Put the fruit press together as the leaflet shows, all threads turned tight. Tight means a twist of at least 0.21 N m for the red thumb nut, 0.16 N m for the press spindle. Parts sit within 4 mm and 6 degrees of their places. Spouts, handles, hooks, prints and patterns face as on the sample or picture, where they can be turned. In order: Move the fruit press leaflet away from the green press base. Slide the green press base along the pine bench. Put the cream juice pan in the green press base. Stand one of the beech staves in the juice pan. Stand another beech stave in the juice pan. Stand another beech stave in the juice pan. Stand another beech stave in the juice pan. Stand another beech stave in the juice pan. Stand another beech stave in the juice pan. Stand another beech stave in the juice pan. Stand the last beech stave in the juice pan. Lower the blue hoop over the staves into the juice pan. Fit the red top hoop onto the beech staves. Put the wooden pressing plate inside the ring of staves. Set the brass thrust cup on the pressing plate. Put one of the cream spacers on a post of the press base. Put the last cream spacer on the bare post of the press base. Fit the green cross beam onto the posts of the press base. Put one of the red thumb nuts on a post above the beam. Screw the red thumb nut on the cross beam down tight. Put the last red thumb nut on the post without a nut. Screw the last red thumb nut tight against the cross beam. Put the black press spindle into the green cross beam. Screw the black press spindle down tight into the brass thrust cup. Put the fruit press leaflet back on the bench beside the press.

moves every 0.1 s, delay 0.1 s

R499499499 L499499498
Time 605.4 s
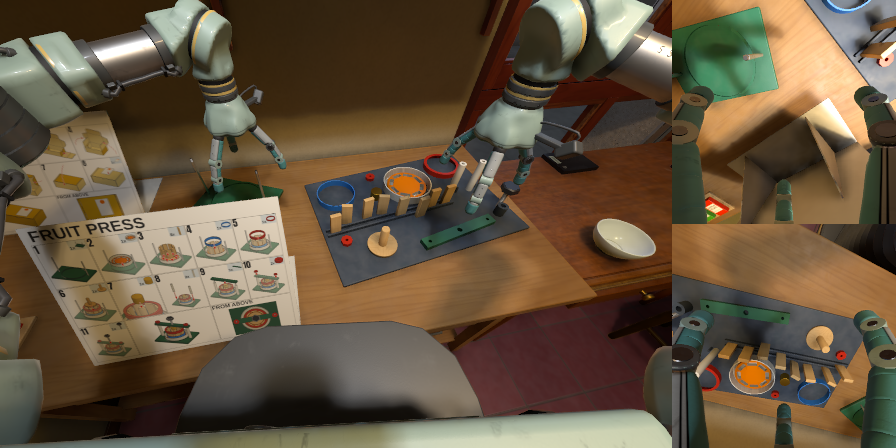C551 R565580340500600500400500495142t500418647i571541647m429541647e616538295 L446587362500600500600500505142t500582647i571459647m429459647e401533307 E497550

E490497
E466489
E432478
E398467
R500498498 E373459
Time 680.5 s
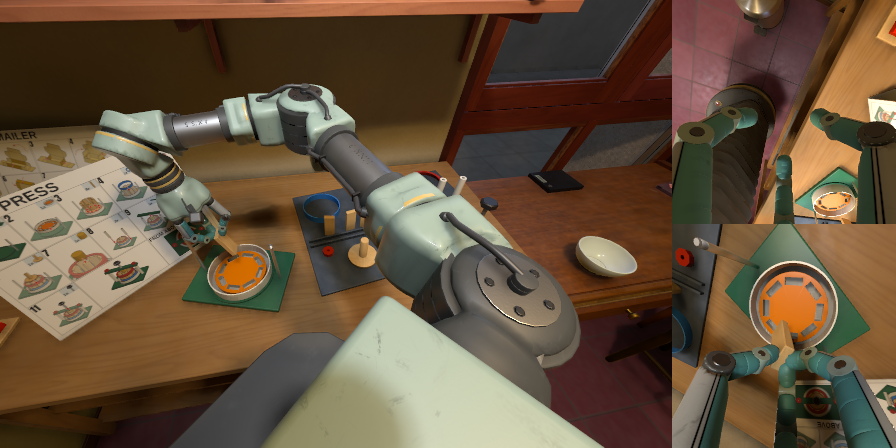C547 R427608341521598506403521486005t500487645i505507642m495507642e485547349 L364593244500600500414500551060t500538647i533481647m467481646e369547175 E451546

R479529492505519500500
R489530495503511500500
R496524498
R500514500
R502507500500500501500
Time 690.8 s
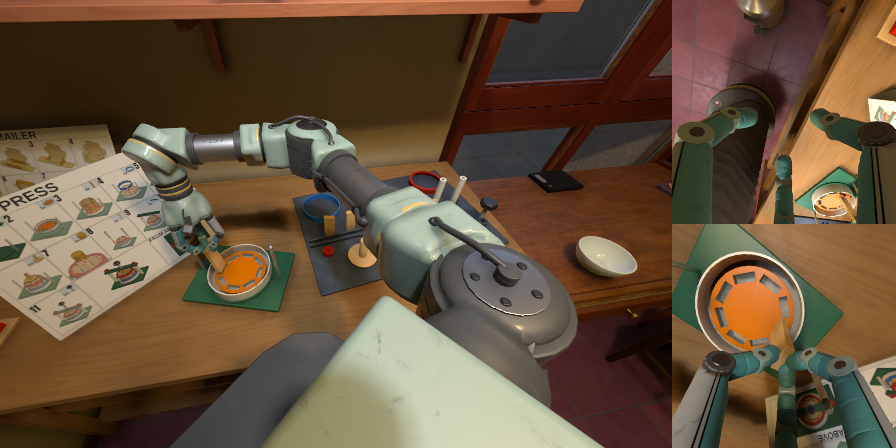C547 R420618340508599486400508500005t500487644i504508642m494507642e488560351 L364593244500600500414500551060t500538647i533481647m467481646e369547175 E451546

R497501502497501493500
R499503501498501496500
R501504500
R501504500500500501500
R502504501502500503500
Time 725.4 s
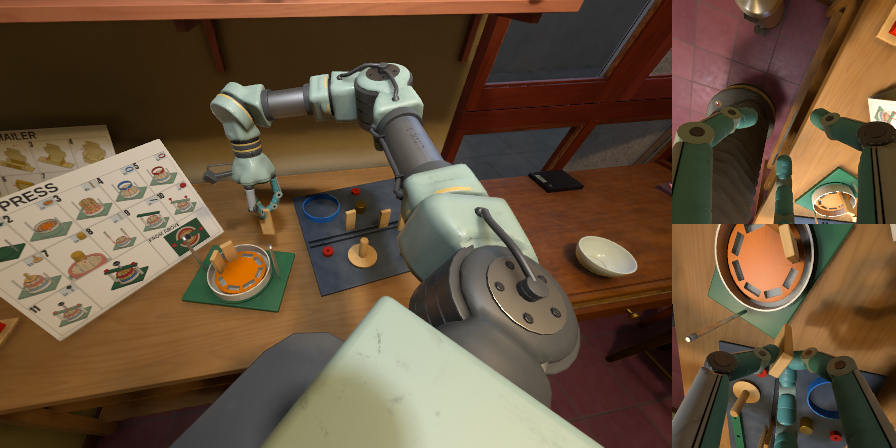C547 R449610359506598480510519598005t500487645i505508642m494508643e515542359 L364593244500600500414500551060t500538647i533481647m467481646e368547174 E451546

R471526487
R486523494
R497516498
hold
hold
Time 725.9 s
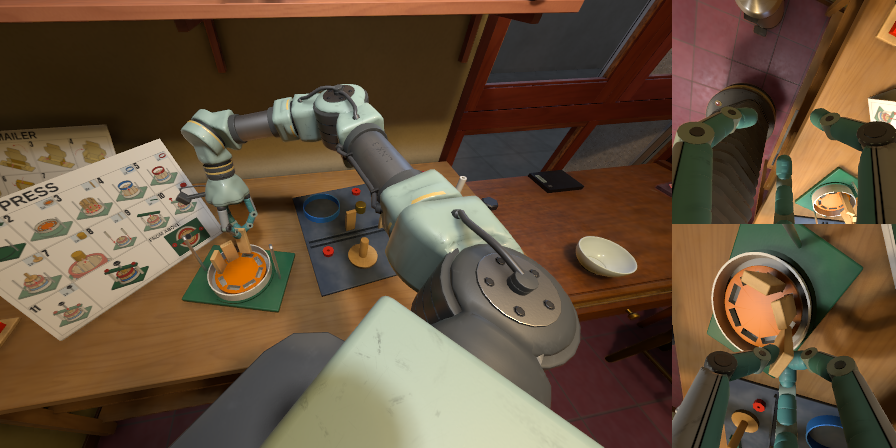C547 R436620353507597477510523597005t500487645i505508642m494508643e501549357 L364593244500600500414500551060t500538647i533481647m467481646e369547174 E451546

hold
hold
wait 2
R502499500
hold
hold
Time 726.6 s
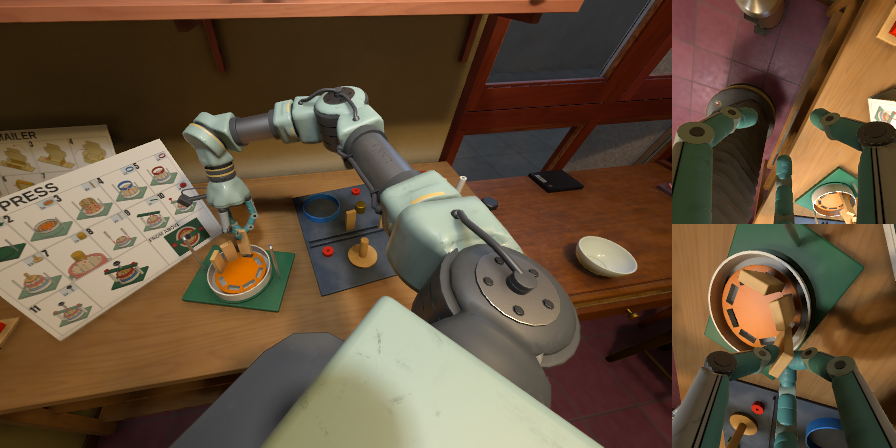C547 R436620353506597477510522597005t500487645i505508642m494508643e502549357 L364593244500600500414500551060t500538647i533481647m467481646e368547174 E451546

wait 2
R501500500498500500500
R500502501497500500500
R500504501
R500505500
R500504500
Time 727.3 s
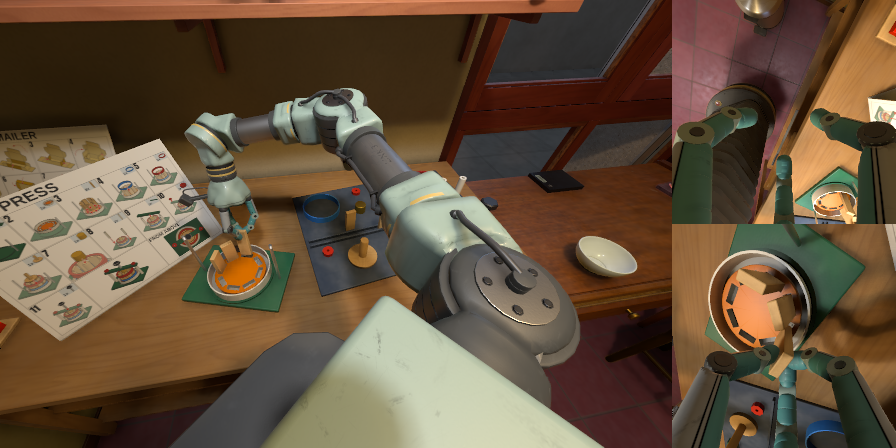C547 R436621354506596475510525596005t500487645i505508642m494508643e501550357 L364593244500600500414500551060t500538647i533481647m467481646e368547174 E451546

R500504500501500500500
R500502499504500501500
R501502496507500502500
R502500494509500503500
R503500493510500503500
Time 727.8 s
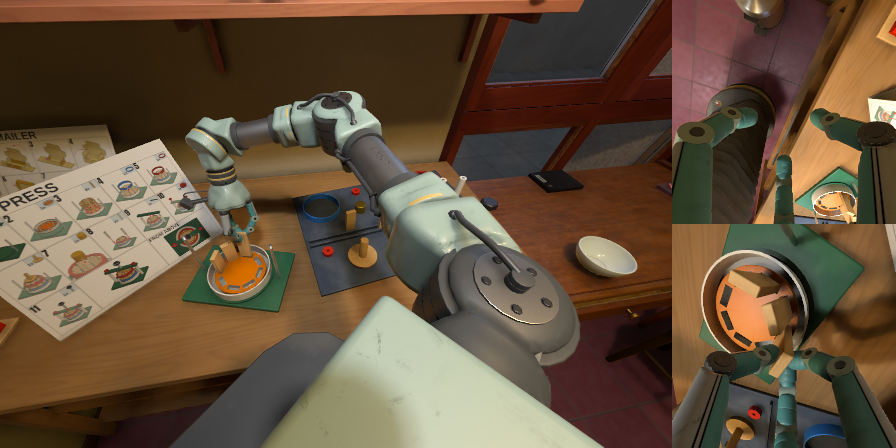C547 R435623354506597478510522597005t500487645i505508642m495508643e501551357 L364593244500600500414500551060t500538647i533481647m467481646e369547174 E451546

R503500493510500503500
R503501493510500502500
R503502493509500502500
R503502493508500502500
R503503495
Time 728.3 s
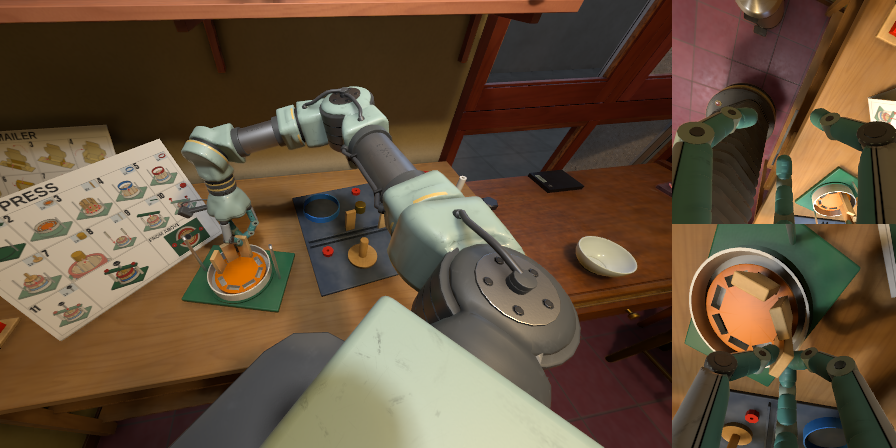C547 R436624351502600492509508599005t500487645i505508642m494508643e504550358 L364593244500600500414500551060t500538647i533481647m467481646e368547175 E451546

R503503497503500501500
R502503498
hold
hold
hold
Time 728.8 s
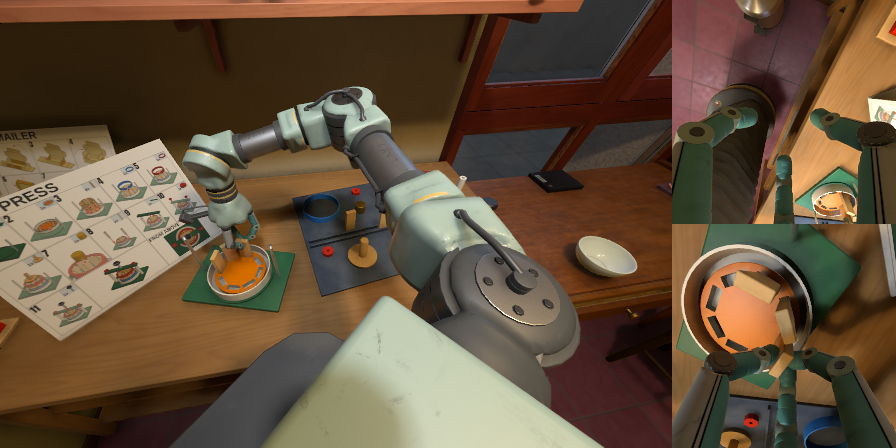C547 R437626350501600497509503600005t500487645i505508642m494508643e505550358 L364593244500600500414500551060t500538647i533481647m467481646e368547175 E451546

Rt500524485i478483480m522483480
Rt500509496i492494495m508494495
Rt500499500i501500500m499500500
Rt500498500i502501500m498501500
Rt500497500i503501500m498501500
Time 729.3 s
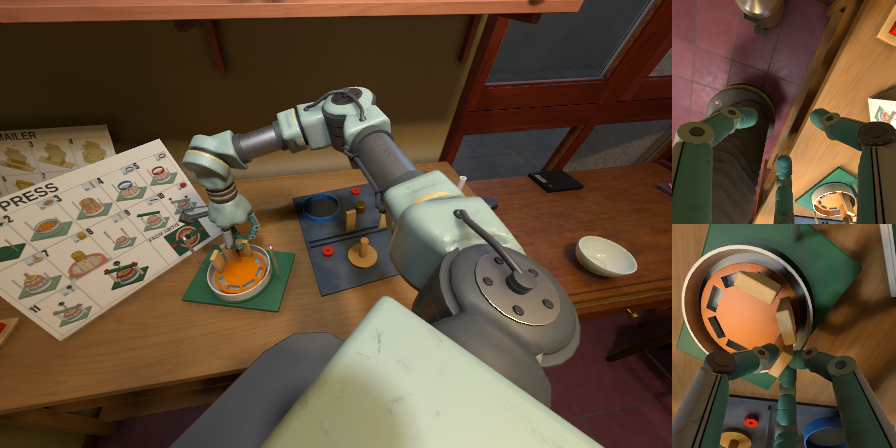C547 R437626350501600497509503600009t500485646i506509643m493509643e505550358 L364593244500600500414500551060t500538647i533481647m467481646e368547175 E451546

R501498500t500497499i503502500m497502500
R500491500t500487500i514505502m487505502
R501482500t500480500i522509503m479509503
R507470502501499501500t500483501i520508503m480508503
R518463505501497501500i514505502
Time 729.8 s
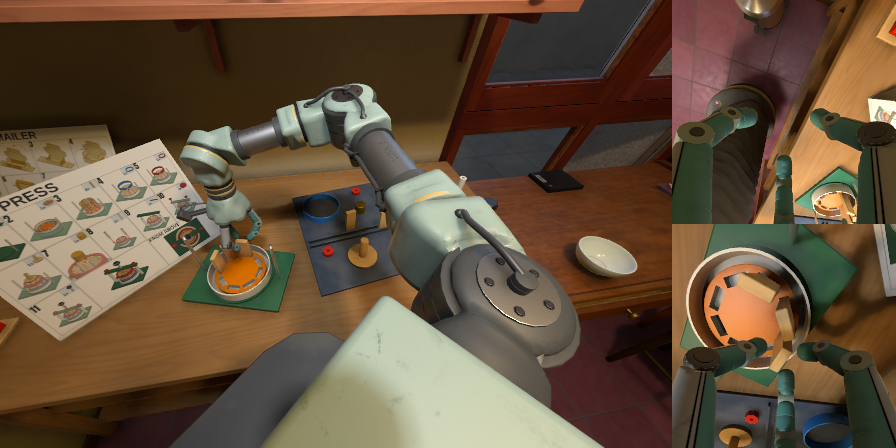C547 R436623350501600497509503600040t500468646i522515645m478515645e505549358 L364593244500600500414500551060t500538647i533481647m467481646e368547174 E451546

R537462511501493501500m493502501
R554466516500490500500
R567469520500487500500
R573470522500486500500
R575473524501486500500
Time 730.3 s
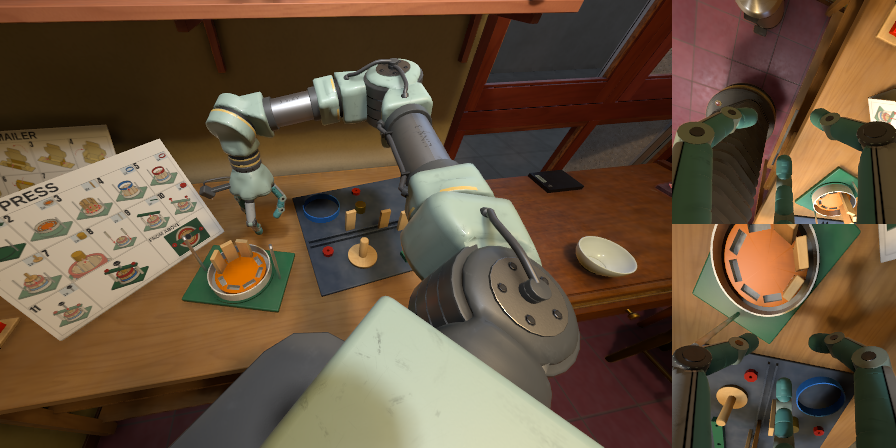C547 R455608356500600498497502600057t500463647i531518647m469518647e522540360 L364593244500600500414500551060t500538647i533481647m467481646e368547174 E451546

R576477526501486500500i501500500
R573485527501486500500
R569493529501486500500
R561501528501488499500
R553507528501489499500
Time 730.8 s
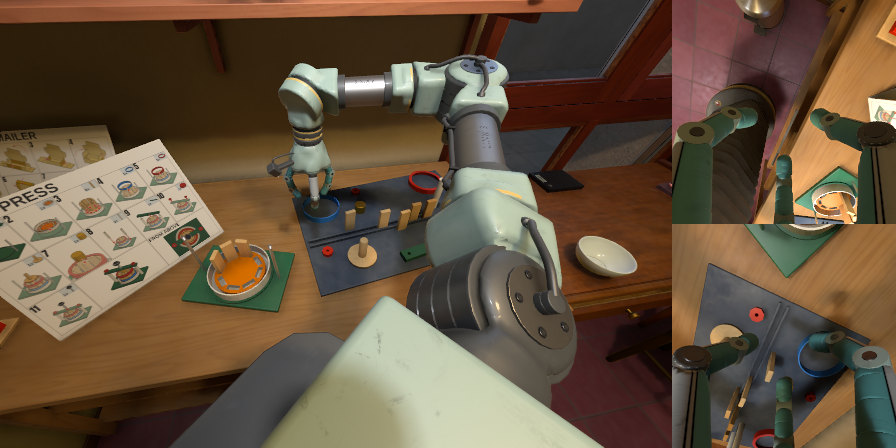C547 R485602368499600499476501597058t500463647i532518647m468518647e553539357 L364593244500600500414500551060t500538647i533481647m467481646e368547175 E451546

R550512527501490499500
R548517527501490500500
R541526522501491500500
R529533515501494500500
R516534507501496499500
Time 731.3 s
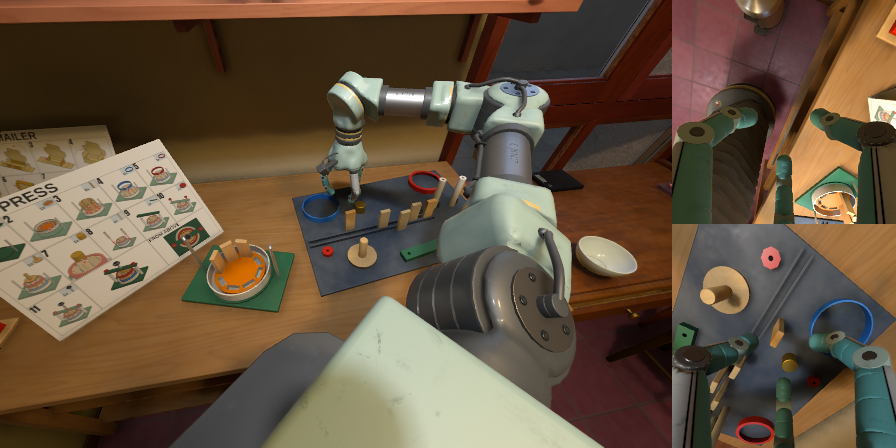C547 R505609379499600500463500593058t500463647i532518647m468518647e569546351 L364593244500600500414500551060t500538647i533481647m467481646e368547175 E451546

R507528502
R502516499
hold
R500500498
hold
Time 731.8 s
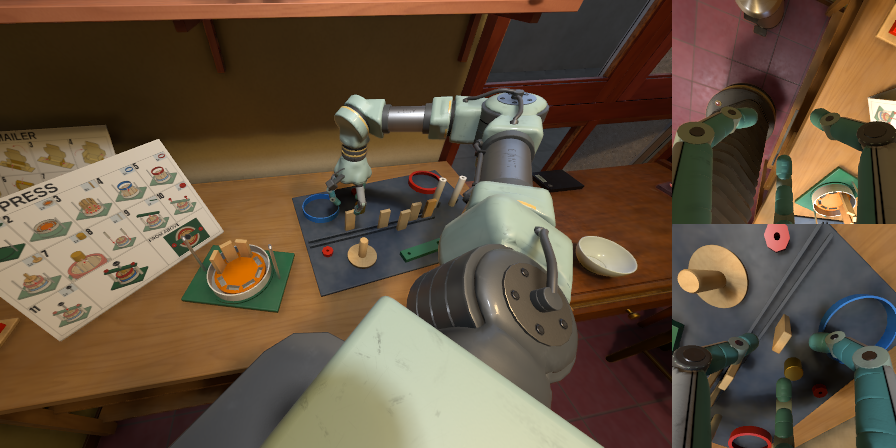C547 R508619380500600500461500592058t500463647i532518647m468518647e571549351 L364593244500600500414500551060t500538647i533481647m467481646e368547175 E451546

hold
hold
hold
R499498499
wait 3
R500503498500502500500t500504500i496498500m504498500
R501509498t500512500i489494500m511494500
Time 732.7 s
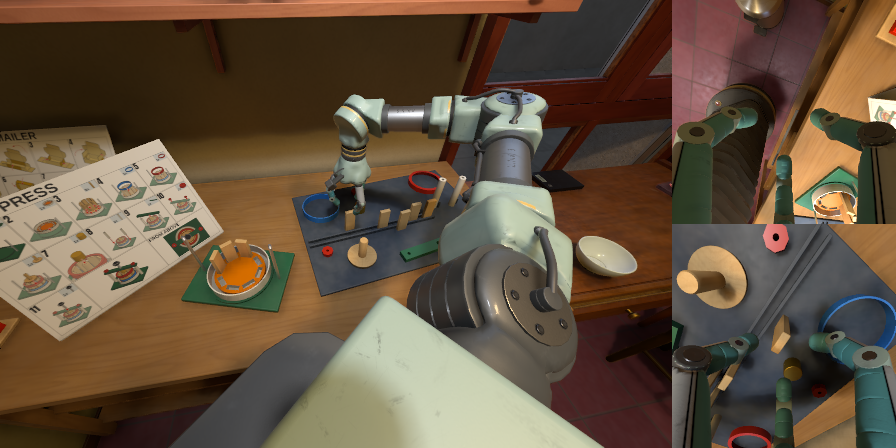C547 R507618381500600500461500592058t500463647i532518647m468518647e571549351 L364593244500600500414500551060t500538647i533481647m467481646e368547175 E451546

R501517498500503500500t500512500m511494500
R501522498t500512500i489494500m511493500
R501521498t500512500i489494500m511493500
R500517498t500512500i489494500m511493500
R500510499t500505500i496498499m503498499
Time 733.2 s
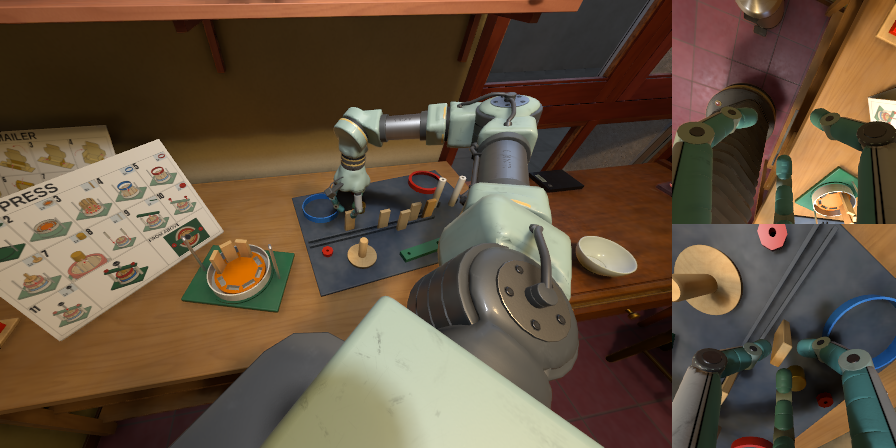C547 R507625380500600500463500593027t500479647i519511647m482510647e570551351 L364593244500600500414500551060t500538647i533481647m467481646e368547175 E451546

Rt500510495i486492492m514492492
Rt500522486i474484480m526484479
Rt500532477i466478467m536478466
Ri474480475m527479473
Ri472480472m529479471
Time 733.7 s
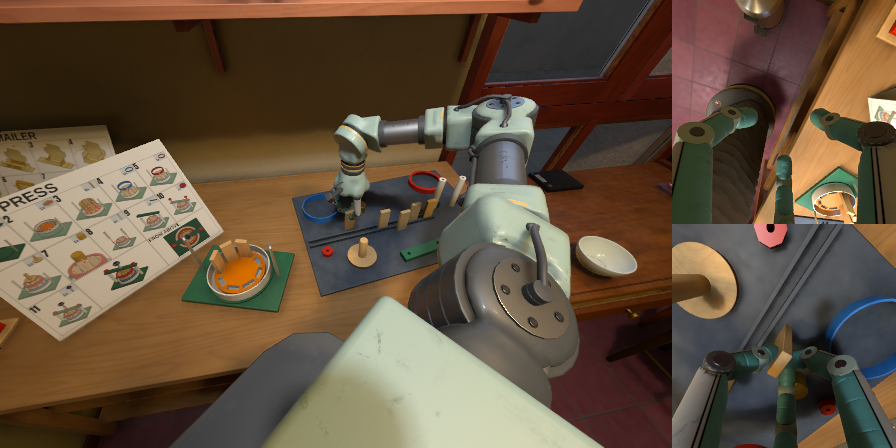C547 R507628380500600500463500593005t500486645i505507642m495507643e570551352 L364593244500600500414500551060t500538647i533481647m467481646e368547175 E451546

Rt500530479
hold
hold
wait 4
R501491499
R500482498
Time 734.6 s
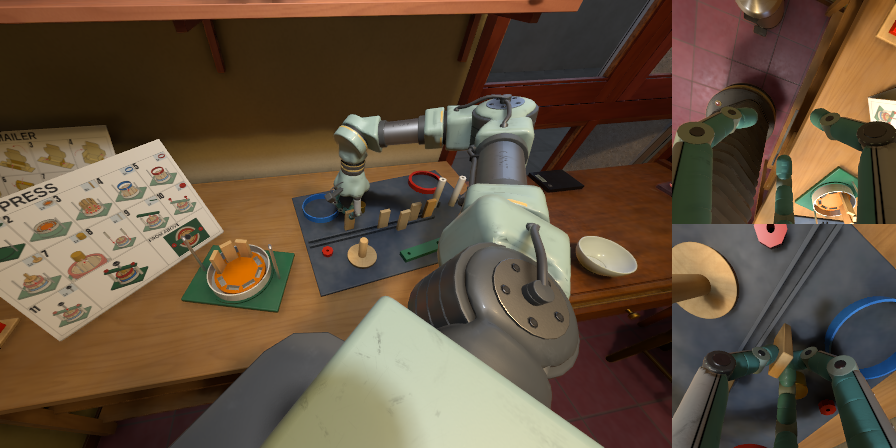C547 R507628380500600500463500593005t500486645i505507642m495507643e570551352 L364593244500600500414500551060t500538647i533481647m467481646e368547175 E451546

R496469496500502500500
R489462493499506501500e496487501
R477462488498514501500
R466469483496521502500
R460477480495524501500
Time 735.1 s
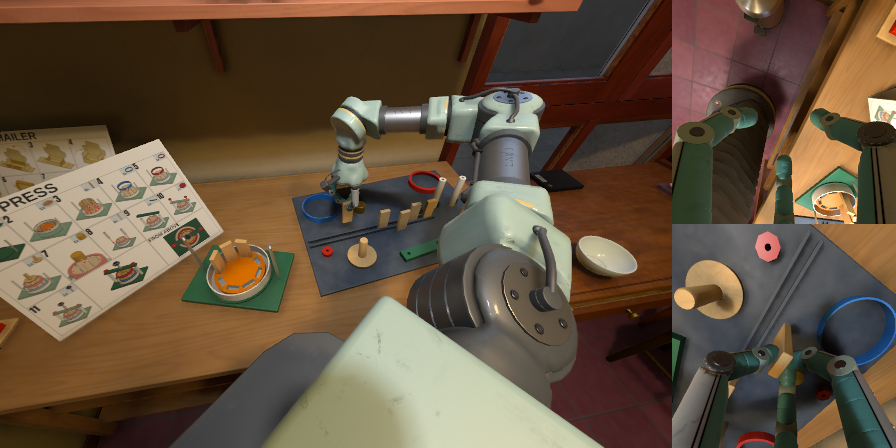C547 R504617379499600499469500595005t500486645i505507642m495507643e569548352 L364593244500600500414500551060t500538647i533481647m467481646e368547175 E451546

R459483480495524501500
R460485480495524501500
R458486478495525501500
R451487474493530501500
R442490469492535500500
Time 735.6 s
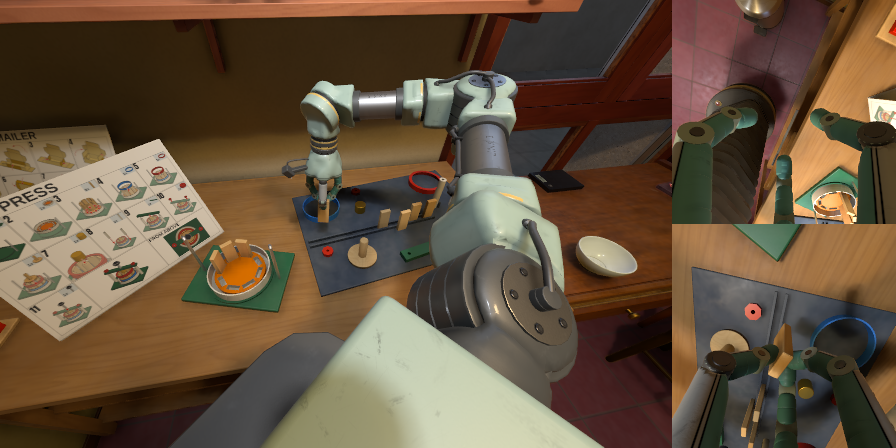C547 R487610371496600493504507600005t500486645i505507642m495507643e557543356 L364593244500600500414500551060t500538647i533481647m467481646e368547175 E451546

R435496465491539500500
R433503462490540499500e442501509
R438509462490539498500
R445512465491535498500
R457517472493528498500
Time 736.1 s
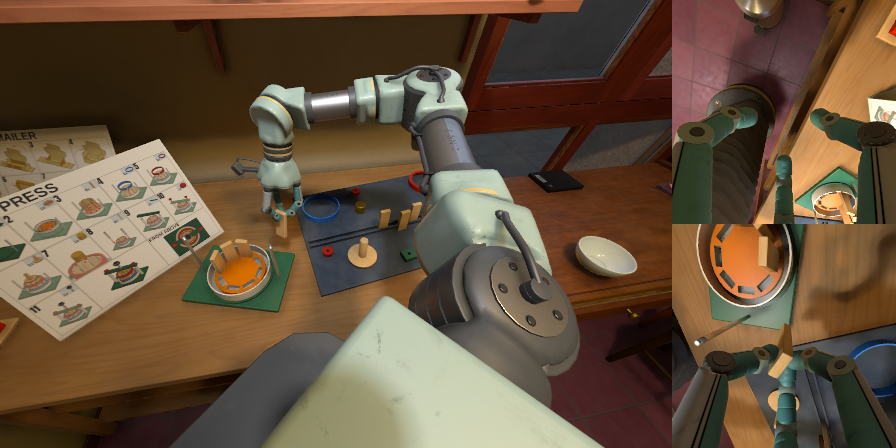C547 R461609356491598484554518582005t500486645i505507642m495507643e536543360 L364593244500600500414500551060t500538647i533481647m467481646e368547175 E451546

R469522480494521499500
R483524488
R493523495498506500500
R499515498
hold
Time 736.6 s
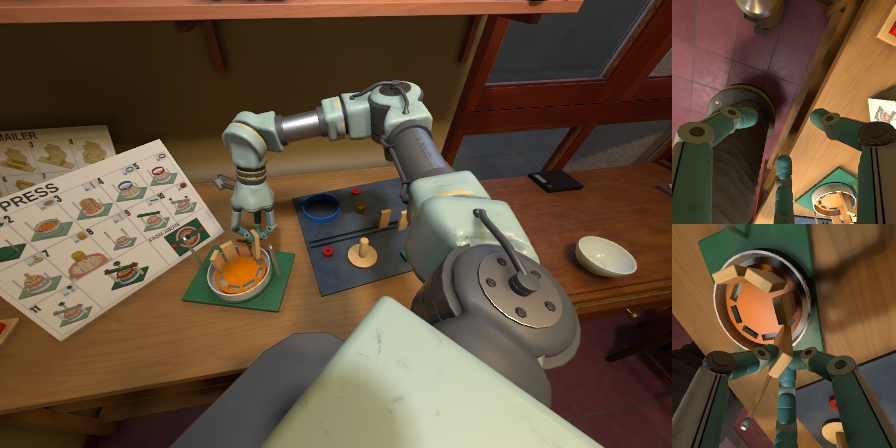C547 R448619348489597479576522561005t500486645i505507642m495507643e524549361 L364593244500600500414500551060t500538647i533481647m467481646e368547175 E451546

R501501499
hold
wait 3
R502499500
hold
hold
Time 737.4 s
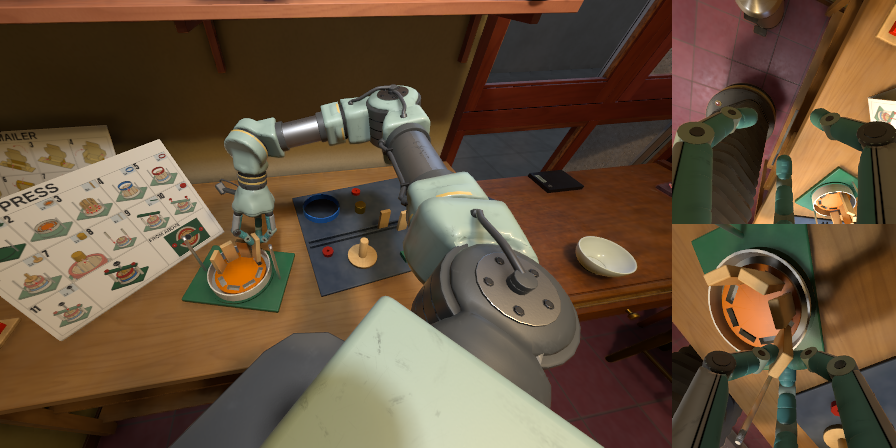C547 R447621348488597479576522561005t500486645i505507642m495507643e524550361 L364593244500600500414500551060t500538647i533481647m467481646e368547174 E451546

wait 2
R500499500
R500501501499499501500
R499503501498499501500
R500505501
R500505500
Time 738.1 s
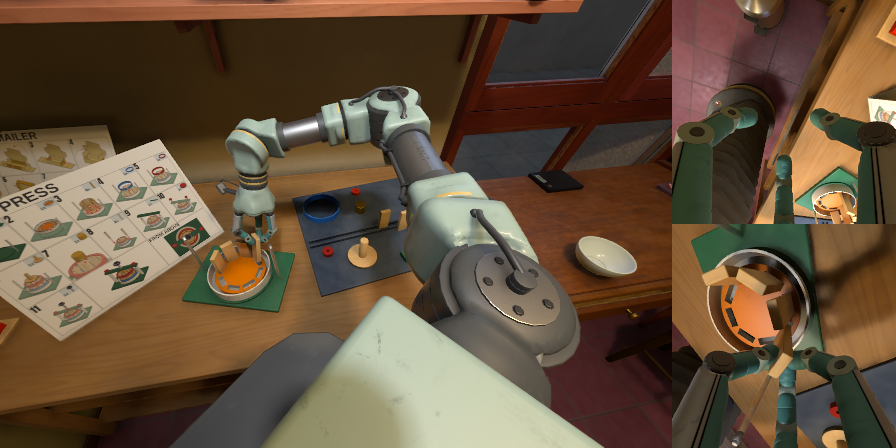C547 R447621349488597478575523561005t500486645i505507642m495507643e524551361 L364593244500600500414500551060t500538647i533481647m467481646e368547175 E451546

R501505500501500499500
R500504500502500498500
R499502499505500497500
R498501497507500496500
R498500495509500495500
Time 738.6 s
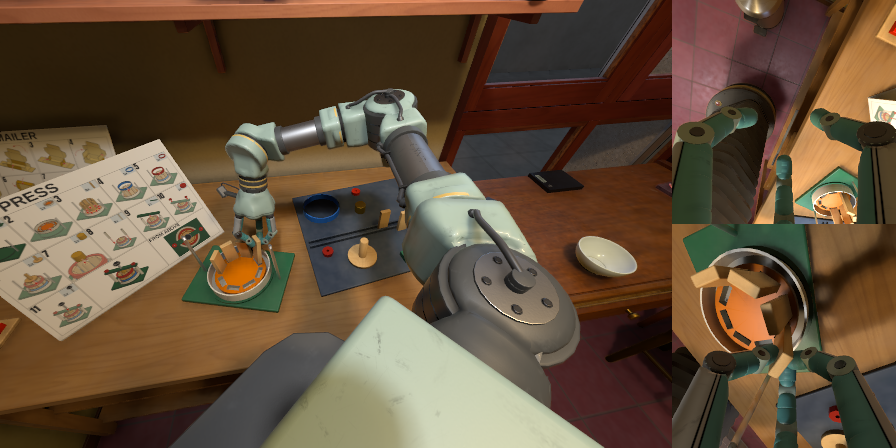C547 R447624349489597479576521562005t500486645i505507642m495507643e523552361 L364593244500600500414500551060t500538647i533481647m467481646e368547174 E451546

R497501493510500495500
R497501493510500495500
R498502493509501496500
R498502494508501496500
R499502494506501497500
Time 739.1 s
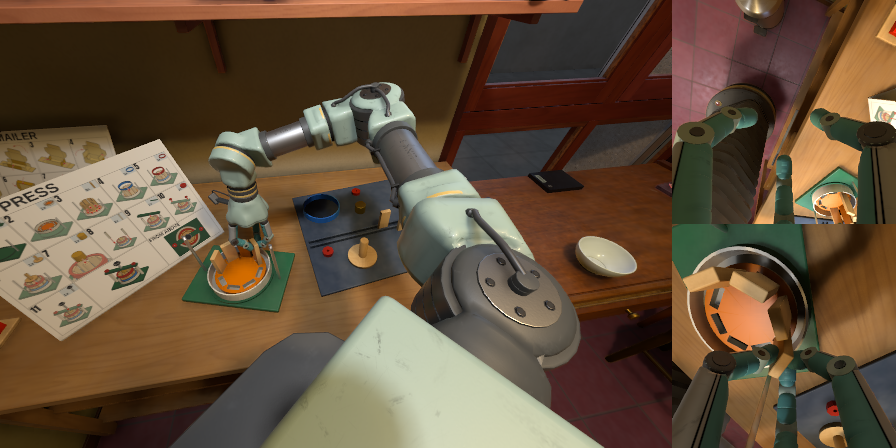C547 R446625347496600492577508563005t500486645i505507642m495507643e516549360 L364593244500600500414500551060t500538647i533481647m467481646e368547175 E451546

R499503496504501497500
R500503497
hold
hold
hold
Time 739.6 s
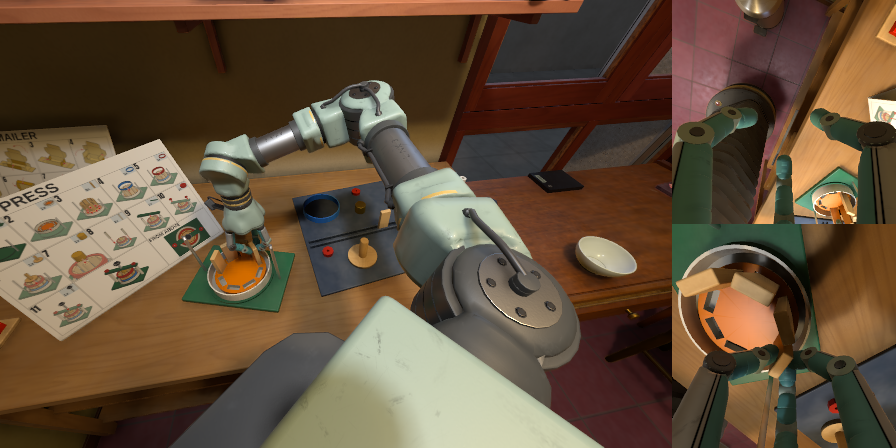C547 R445626346500600498578501563005t500486645i505507642m495507643e513548359 L364593244500600500414500551060t500538647i533481647m467481646e368547175 E451546

hold
Rt500516491i485488488m516488487
Rt500501500i499500500m501500500
Rt500499500i501501500m499501500
Rt500498500i502501500m498501500
Rt500497499i503501499m498501499
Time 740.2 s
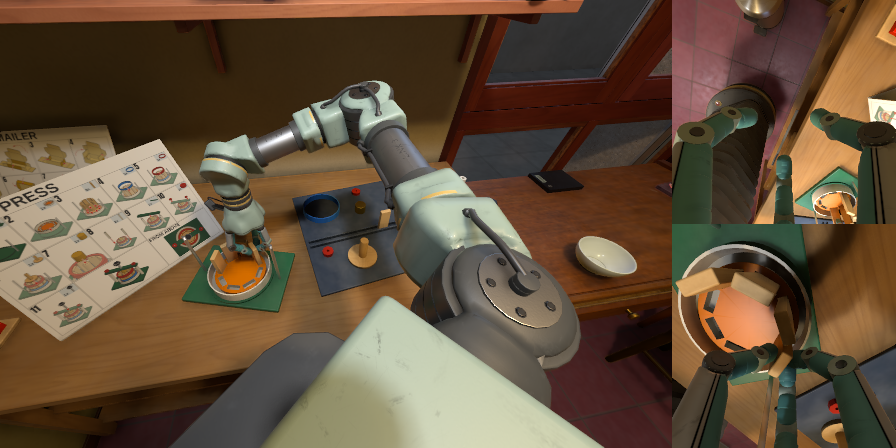C547 R445626346500600498578501563009t500484646i506509643m493508644e513548360 L364593244500600500414500551060t500538647i533481647m467481646e368547175 E451546

R501498500t500492500i509503501m491504501
R501492499t500481500i518508503m481508502
R501483499t500482501i521509504m479509503
R504469500500501500500i517507503m483507502
R509460502500504500500
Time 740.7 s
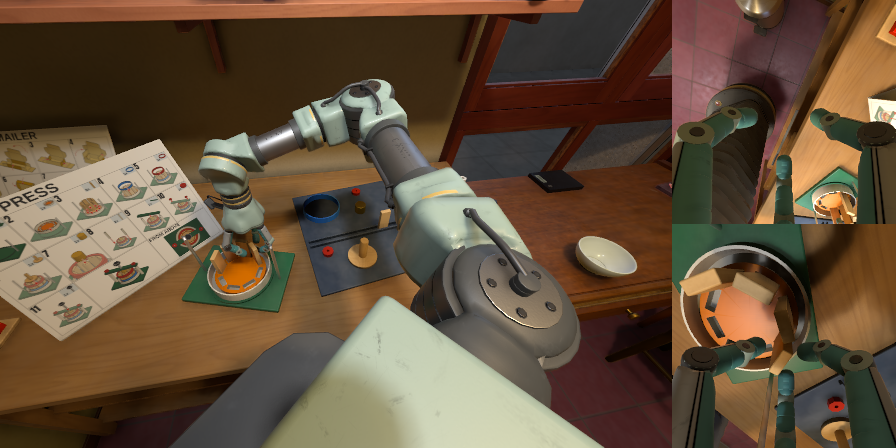C547 R445625346500600498578501563041t500467646i521515645m478515645e513547359 L364593244500600500414500551060t500538647i533481647m467481646e368547174 E451546

R521459505500510500500
R534467509500517500500i502500500
R551477515500525500500
R563486519500532499500i501500500
R572490521500537499500m499500500
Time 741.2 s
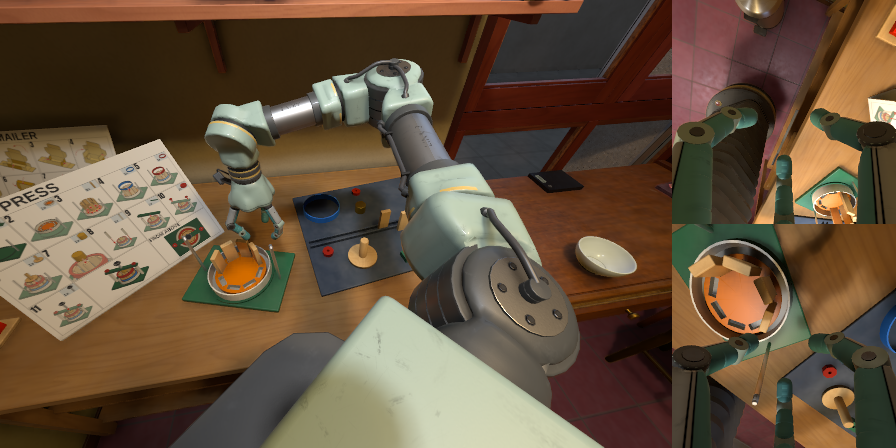C547 R455610349499600498587501549057t500463646i531518647m469519646e525540360 L364593244500600500414500551060t500538647i533481647m467481646e368547175 E451546

R576492522500539499500
R577492522501540499500
R577492522500540499500
R577493522500540499500
R577493523500540499500
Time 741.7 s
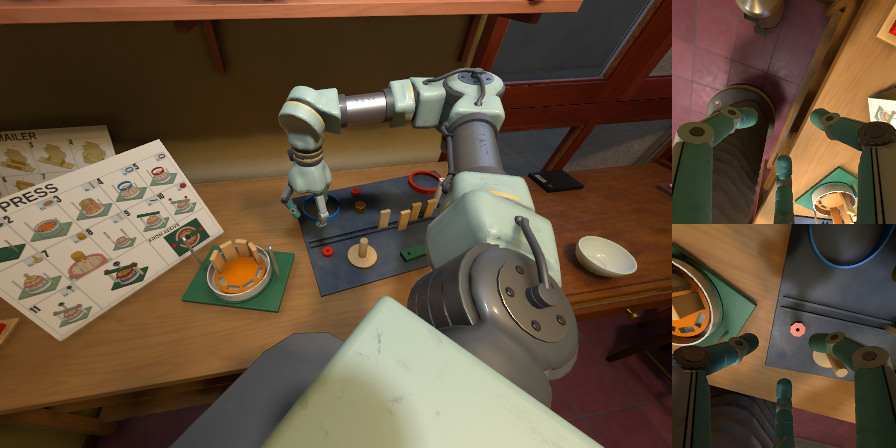C547 R486607358499600499600501494058t500463646i532518647m468519646e557544356 L364593244500600500414500551060t500538647i533481647m467481646e368547174 E451546

R578494523500540499500
R577495522500540499500
R574497522500538499500
R568499521501535499500e537525469
R559501519501530499500
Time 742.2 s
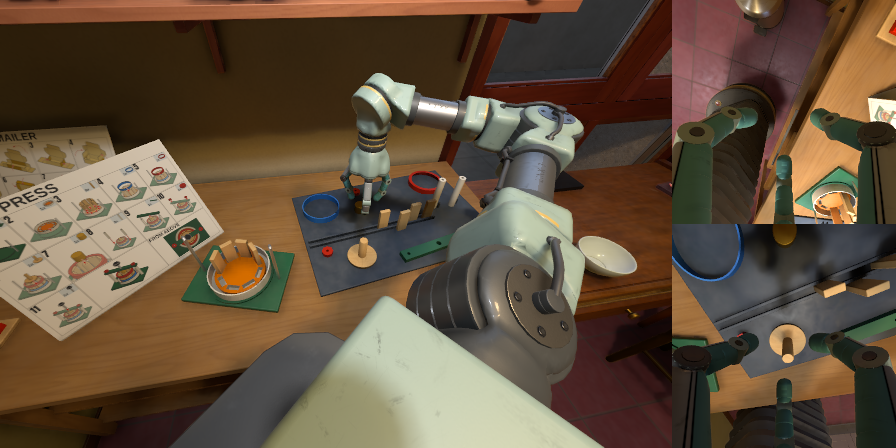C547 R518605368498600499580501440058t500463646i532518647m468519646e584554343 L364593244500600500414500551060t500538647i533481647m467481646e368548175 E451546

R549504516501526499500
R544507515500524499500
R543511515500523499500
R539519513500521499500
R532527510501516499500e510513487
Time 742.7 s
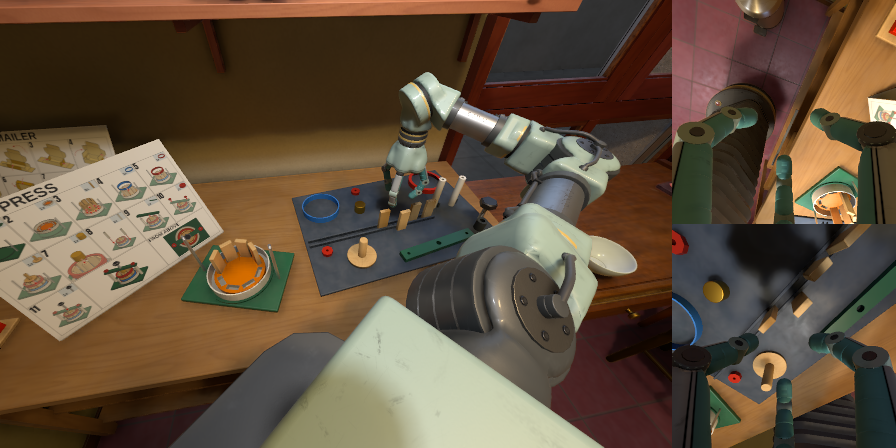C547 R540607376499600500549500413058t500463646i532518647m468519646e595561333 L364593244500600500414500551060t500538647i533481647m467481646e368547175 E451546

R520529506501510499500
R510525502501505500500
R503515500500502500500
hold
hold
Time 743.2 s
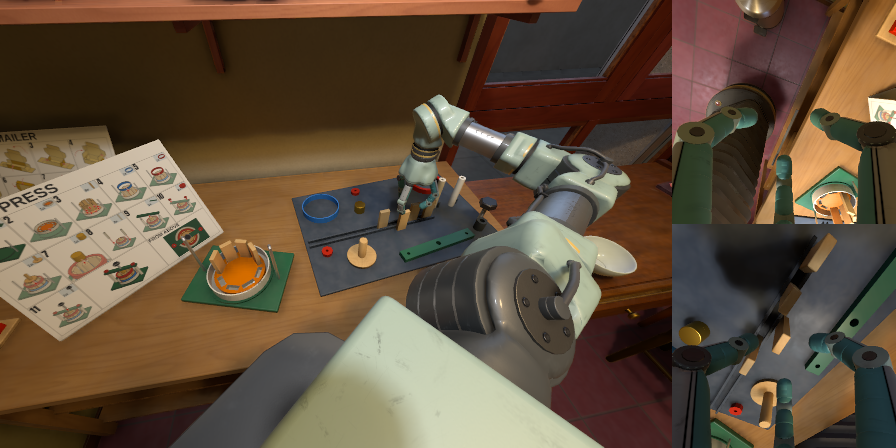C547 R548619379499600500535500406058t500463646i532518647m468519646e598566329 L364593244500600500414500551060t500538647i533481647m467481646e367547175 E451546

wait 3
R500498498
hold
hold
R499503497t500508500i493496500m507496500
R498508497t500511500i490494500m510494500
R498516497501499499500t500511500i490494500m510494500
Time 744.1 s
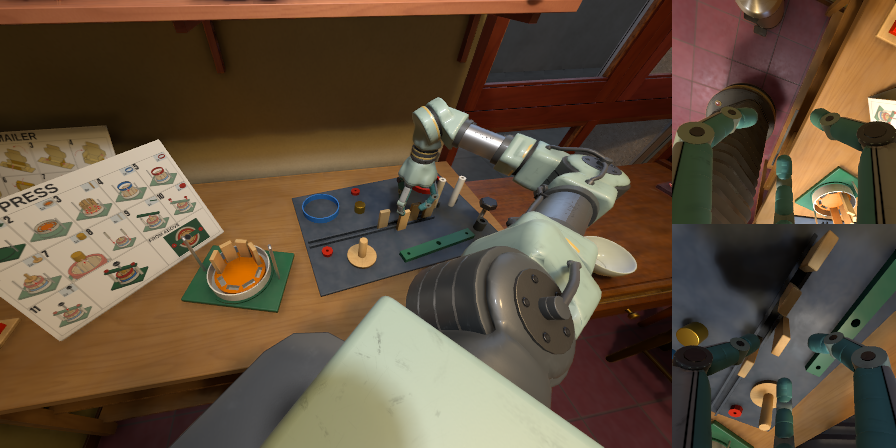C547 R548620379500600500535500406051t500467646i529517647m471517646e598566329 L364593244500600500414500551060t500538647i533481647m467481646e368547175 E451546

R499520498t500511500i489494500m510494500
R500520498t500511500i489494500m510494500
R500516499500500500500t500511500i489494500m510494500
R500509499t500508500i496497500
Rt500508497i489493494m511494495
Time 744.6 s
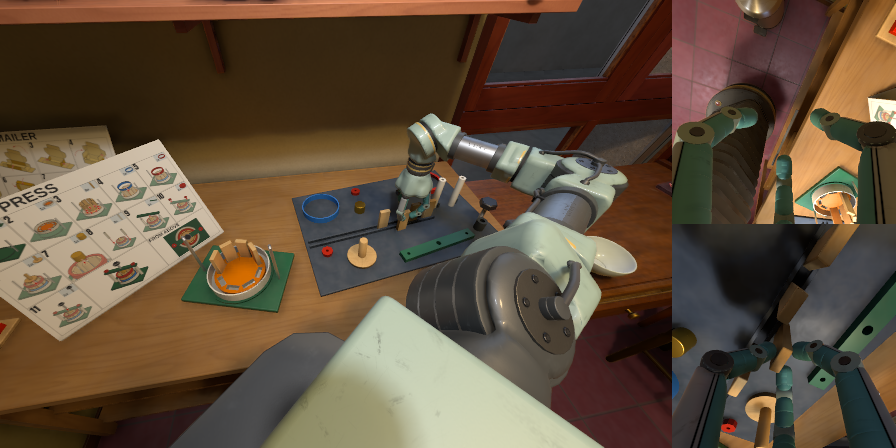C547 R548628379500600500536500407017t500483647i514508647m485509647e598567329 L364593244500600500414500551060t500538647i533481647m467481646e368547175 E451546

Rt500519488i476485482m523486483
Rt500529479i466479468m532479469
Rt500531477i472479471m527480473
Rt500531478i471479470m528480472
Rt500530479
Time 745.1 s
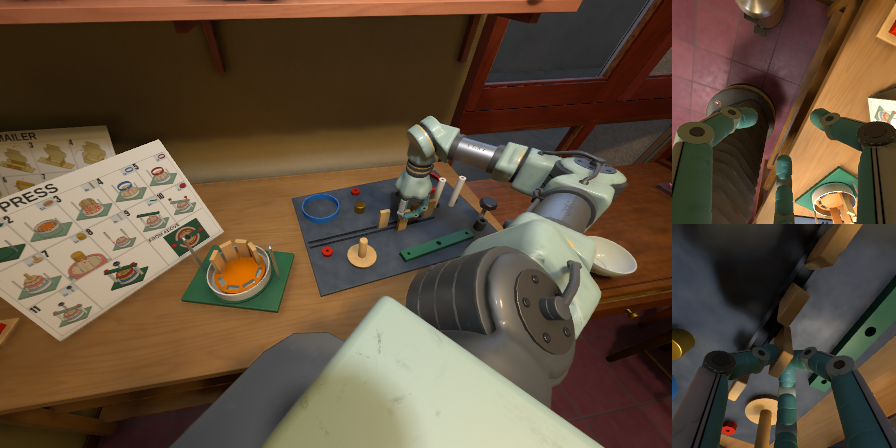C547 R548629379500600500536500407005t500486645i505507643m495507642e598567329 L364593244500600500414500551060t500538647i533481647m467481646e368547175 E451546

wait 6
R501491499e499502501
R500481498
R496466497500501500500
R490453495501503500500
R481443491501505500500
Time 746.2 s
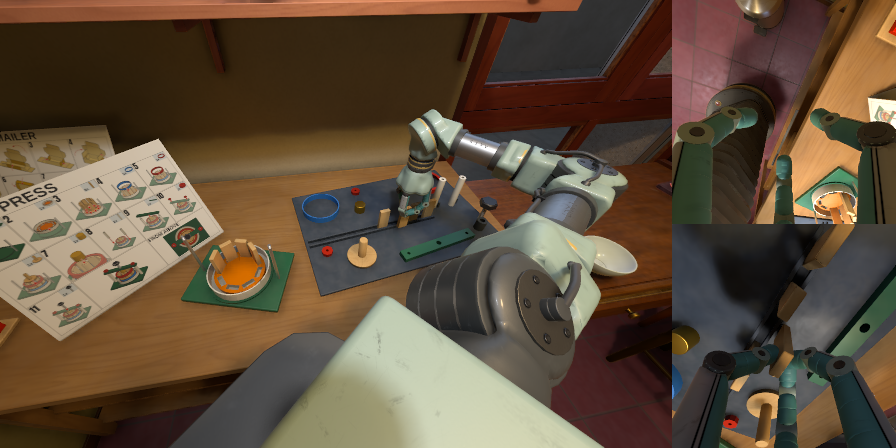C547 R548624379500600500536500407005t500486645i505507643m495507642e598567329 L364593244500600500414500551060t500538647i533481647m467481646e368547175 E451546

R472440487501508499500
R456450481502512499500
R440464476503517499500
R428480472503520499500
R423489470504521499500
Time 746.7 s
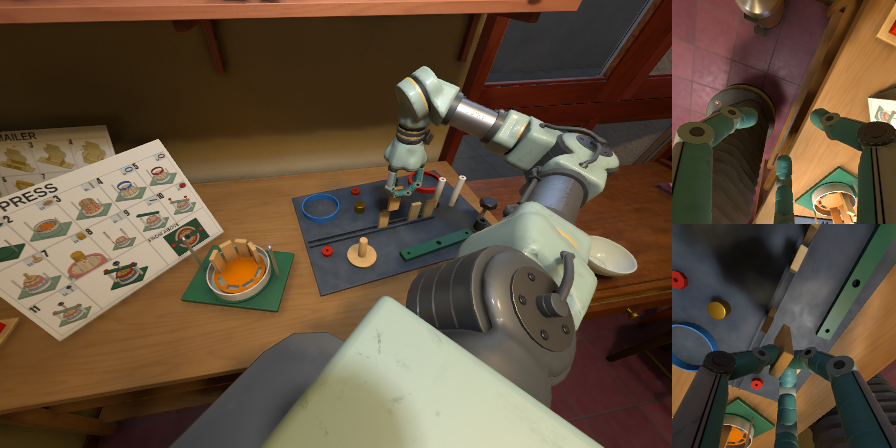C547 R534603373501600503523503403005t500486645i505507643m495507642e592559336 L364593244500600500414500551060t500538647i533481647m467481646e367547175 E451546

R422495468504522499500e444462538
R423496468504523499500e437461537
R423495468504523500500
R423495468504523501500
R422496468504522501500
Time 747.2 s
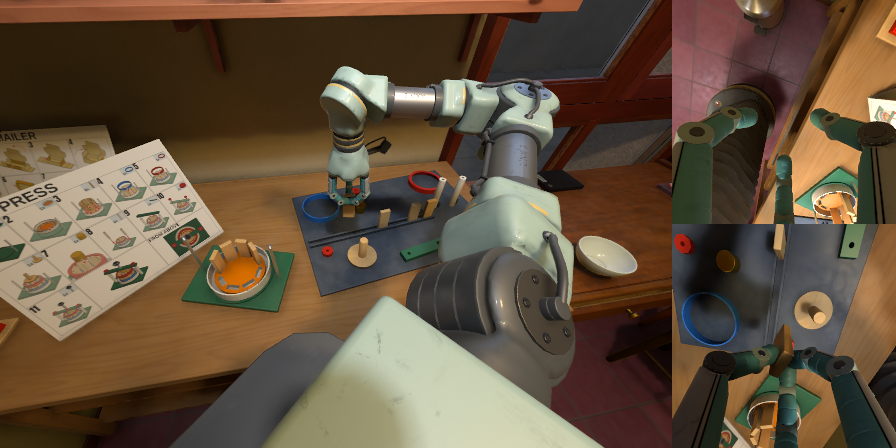C547 R502600361506599508491509401005t500486645i505507643m495507642e569544352 L364593244500600500414500551060t500538647i533481647m467481646e368547175 E451546

R422497468504522501500
R422497468505522501500
R423497467505523502500
R423497467506523502500
R425498467505522502500
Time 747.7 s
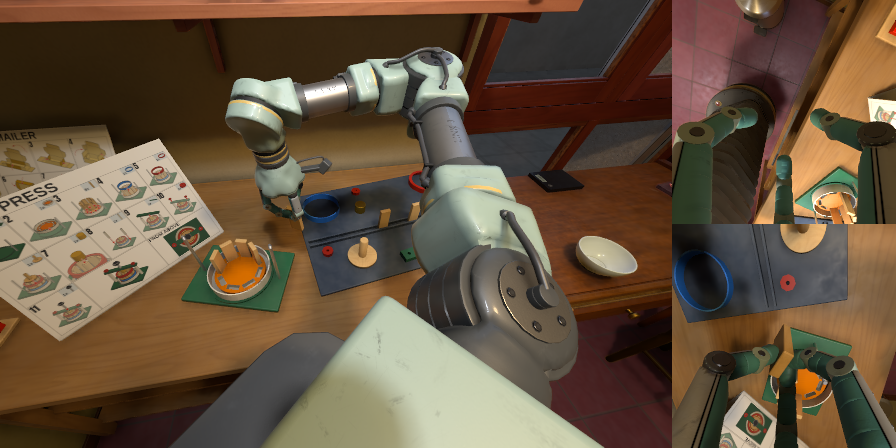C547 R469599348509599513461516409005t500486645i505507643m495507642e532536359 L364593244500600500414500551060t500538647i533481647m467481646e368547175 E451546

R430499468505520502500
R438500469505518502500
R447502471505516502500
R455506473504514502500
R459516475503513502500
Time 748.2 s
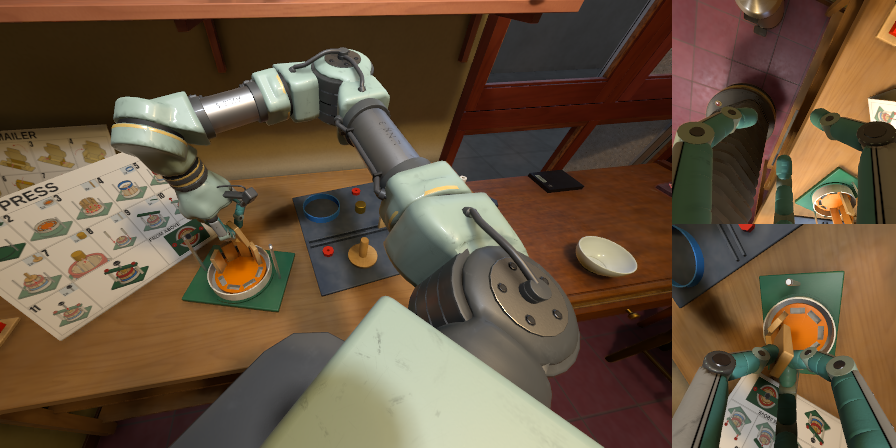C547 R440599335511598518436521426005t500486645i505507643m495507642e498536354 L364593244500600500414500551060t500538647i533481647m467481646e369547175 E451546

R461528478503512502500
R469541483503510502500
R479547489
R490543495501503501500
R497532498
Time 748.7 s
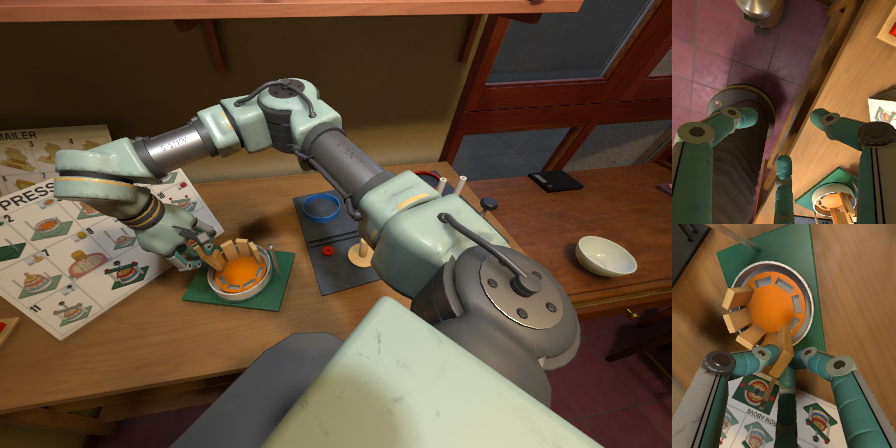C547 R424611327513597521424523439005t500486645i505507643m495507642e480545346 L364593244500600500414500551060t500538647i533481647m467481646e369547175 E451546

R500517500
hold
hold
hold
hold
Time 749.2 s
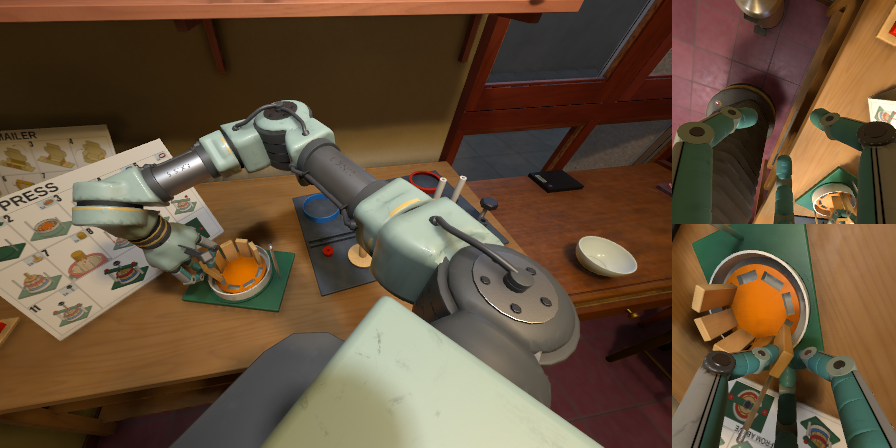C547 R423620326512597521424523439005t500486645i505507643m495507642e478551345 L364593244500600500414500551060t500538647i533481647m467481646e369547175 E451546

R502499500
R502500500500501500500
R502502500499504500500
R502504500499505499500
R502505500
R502506500
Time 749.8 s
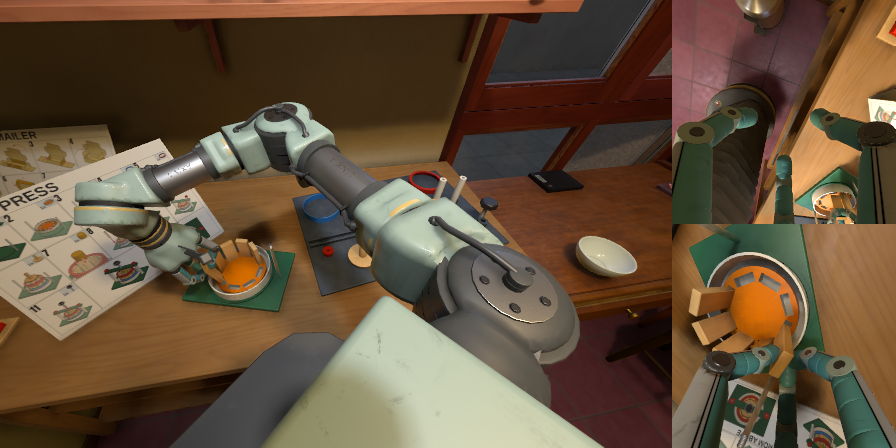C547 R423621326514597519422523442005t500486645i505507643m495507642e478552345 L364593244500600500414500551060t500538647i533481647m467481646e369547175 E451546

R502506500
R503505500498500501500
R503503500496500503500
R504501501493500504500
R505500503491500505500
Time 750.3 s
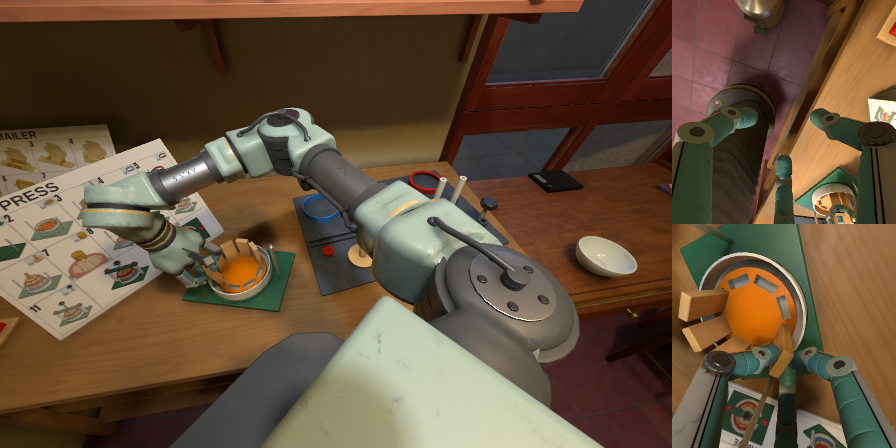C547 R424624326513598517421520442005t500486645i505507643m495507642e479554346 L364593244500600500414500551060t500538647i533481647m467481646e369547175 E451546

R505501505490500506500e518508511
R505502506490500506500
R505501507491501506500
R505501507492501505500
R504503506494501504500
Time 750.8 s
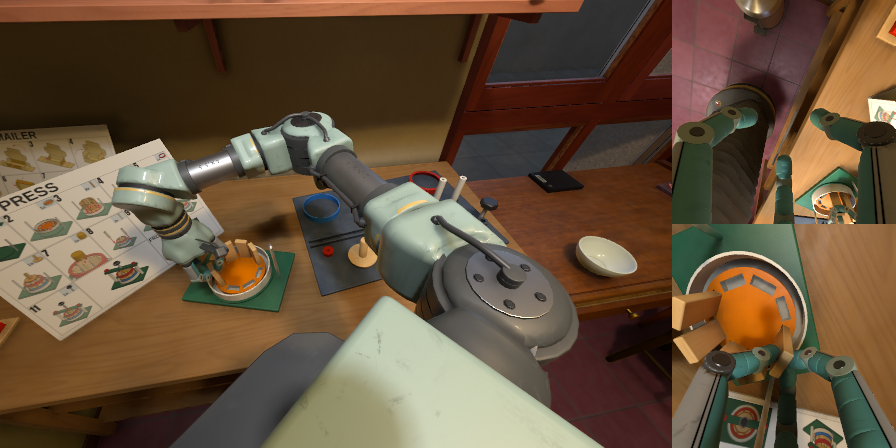C547 R425624328505600503420506441005t500486645i505507643m495508642e487557351 L364593244500600500414500551060t500538647i533481647m467481646e369547175 E451546

R503504504496501502500
R502504503498501501500
hold
hold
hold
